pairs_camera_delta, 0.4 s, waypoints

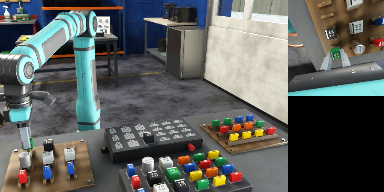R -353 137 785, 0 93 36, 30 34 -89, 27. Camera 460, 0 -93 -36

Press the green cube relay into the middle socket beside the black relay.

position x=+83 y=-45 z=+3 grip=-27
